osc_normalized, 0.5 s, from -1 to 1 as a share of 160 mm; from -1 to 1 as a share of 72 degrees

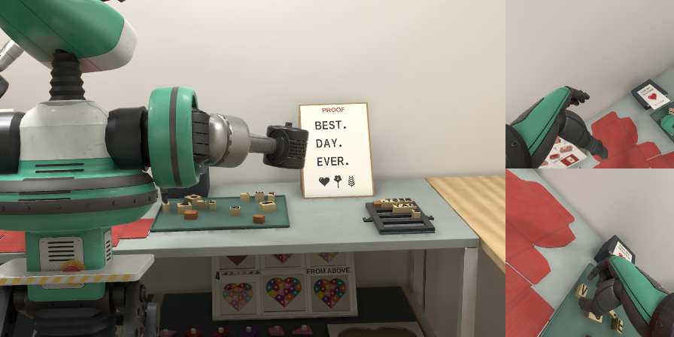R 531 -99 50, -1 0 -100, 98 17 -1, 24, tips 15 20 124, 15 74 126, 6 43 74, -10 40 66, -21 39 59. L 587 51 401, 0 0 -100, -100 0 0, 96, tips 15 12 123, 21 -106 124, 4 -106 125, -13 -107 122, -28 -104 102. Base. Camera -1196 -366 551, 97 2 -25, 1 -100 -4

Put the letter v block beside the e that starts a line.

[0.011, -0.026, -0.128, -0.007, -0.006, 0.000, 0.49, 0.000, 0.000, 0.000, 0.000, 0.000, 0.000, 0.000, 0.000, 0.000, 0.000, 0.000, 0.000, 0.000, 0.000, 0.000, 0.000, 0.000, 0.000, 0.000, 0.000, 0.000, -1.00, 0.000, 0.000, 0.000, 0.000, 0.000, 0.000, 0.000, 0.000, 0.000, 0.000, 0.000, 0.000, 0.000, 0.000, 0.000, 0.000, 0.000, 0.000]
